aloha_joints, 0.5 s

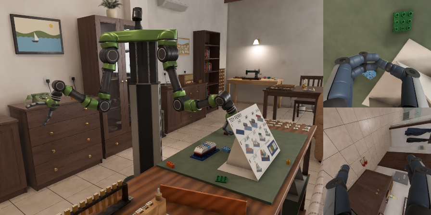R joints 44 7 120 0 -109 1, 467 -592 1016, 61 -60 -52, 36 -38 85, 126, tips 0 -75 146, 12 74 147, -12 74 147. L joints 49 16 94 -21 -78 -150, 393 638 883, -5 -4 -100, 16 99 -5, 0, tips 0 5 128, 12 -5 130, -12 -5 130. Torso joints 641. Base. Camera 1803 413 1350, -97 -14 -20, -14 99 -3
[0.852, 0.274, 1.634, -0.367, -1.365, -2.624, 0.00, 0.000, 0.005, 0.128, 0.012, -0.005, 0.130, -0.012, -0.005, 0.130, 0.766, 0.131, 2.091, 0.008, -1.898, 0.022, 1.00, 0.000, -0.075, 0.146, 0.012, 0.074, 0.147, -0.012, 0.074, 0.147, 0.641, 0.000, 0.000, 0.000]

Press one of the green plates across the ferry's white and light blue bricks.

[1.016, 0.286, 1.538, -0.370, -1.236, -2.574, 0.42, 0.000, 0.036, 0.133, 0.012, -0.034, 0.134, -0.012, -0.034, 0.134, 0.766, 0.131, 2.090, 0.008, -1.898, 0.022, 1.00, 0.000, -0.075, 0.146, 0.012, 0.074, 0.147, -0.012, 0.074, 0.147, 0.641, 0.000, 0.000, 0.000]
